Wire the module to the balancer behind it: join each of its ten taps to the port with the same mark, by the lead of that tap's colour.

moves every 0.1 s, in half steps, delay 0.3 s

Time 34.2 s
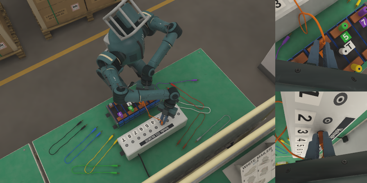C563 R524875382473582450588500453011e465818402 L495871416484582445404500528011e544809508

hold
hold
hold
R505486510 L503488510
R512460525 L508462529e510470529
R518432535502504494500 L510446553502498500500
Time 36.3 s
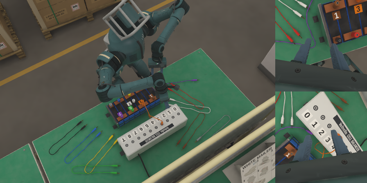C563 R532848402525594478510475404045e444810401 L518859457499594465400497494045e555793540

B503503516
B506505532
B509507547
R502500500 B511509558
B512510565
B512511568
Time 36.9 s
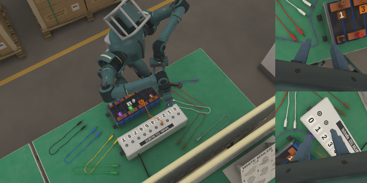C563 R542848407527594480517475405045e458810401 L524859461501594466401497488045e556793548

B511511566
B510509559
B509507548
B506505534
B503503517
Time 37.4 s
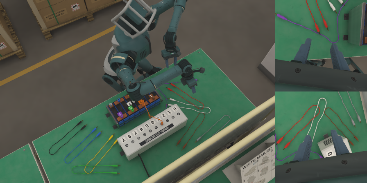C563 R576848432531594486539475412045e496810405 L546859480510594467407497464045e556793572

hold
hold
hold
hold
R500504504502502498500 L502500504500498500500
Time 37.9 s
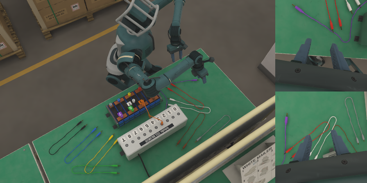C563 R586848442532594489547474415045e506810408 L552859487512594468410497456045e555793578

R499524516509512491500 L511498517504490502500
R498548532515524483500 L522494534508480507500
R497568546520532475500 L529492546511472509500
R496578552524536468500 L534492555513466511500
R494576552523534466500 L532492554511466513500e492494527
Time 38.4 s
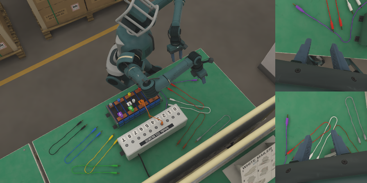C563 R586852444536593491540476411045e505812406 L554859490513595470413497452045e555793580

R492572550520530467500 L528492550511468513500e492496526
R494570550516526469500 L527494546511468513500e497500520
R498566550514524471500 L523498540509468513500
R498566552510522471500 L520498533509468513500
R498570552508522471500 L516500527511468515500
